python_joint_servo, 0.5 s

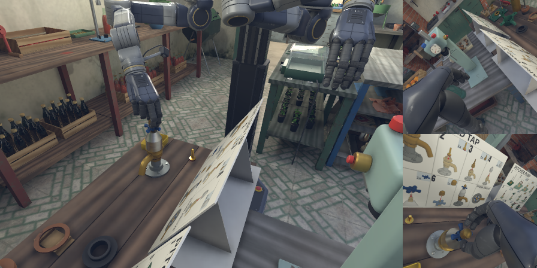R joints 47 92 -97 87 104 -48 -20, 543 -138 195, -1 0 -100, 59 81 0, 27, tips 15 25 124, 24 68 125, 6 67 125, -10 41 63, -22 40 56. L joints -36 104 61 115 -78 -103 -75, 422 292 375, 0 0 -100, -100 0 0, 96, tips 15 12 123, 21 -106 124, 4 -106 125, -13 -107 122, -28 -104 102. Torso joints 618. Base. Camera 1022 224 546, -76 -32 -56, -41 91 4
right.servo_j([0.821, 1.601, -1.689, 1.516, 1.814, -0.838, -0.343])
right.gripper.move(0.027)
right.move_thumb(0.015, 0.025, 0.124)
right.move_index(0.024, 0.068, 0.125)
right.move_middle(0.006, 0.067, 0.125)
right.move_ring(-0.010, 0.041, 0.063)
right.move_little(-0.022, 0.040, 0.056)
left.servo_j([-0.637, 1.817, 1.059, 2.002, -1.367, -1.801, -1.317])
left.gripper.move(0.096)
left.move_thumb(0.015, 0.012, 0.123)
left.move_index(0.021, -0.106, 0.124)
left.move_middle(0.004, -0.106, 0.125)
left.move_ring(-0.013, -0.107, 0.122)
left.move_little(-0.028, -0.104, 0.102)
torso.move(0.618)
base.move(0.000, 0.000, 0.000)

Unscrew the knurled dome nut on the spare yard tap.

right.servo_j([0.756, 1.778, -1.847, 1.737, 1.217, -0.797, 0.921])
right.move_thumb(0.015, 0.026, 0.124)
right.move_ring(-0.010, 0.041, 0.066)
right.move_little(-0.022, 0.040, 0.060)
left.servo_j([-0.637, 1.818, 1.058, 2.001, -1.367, -1.801, -1.316])
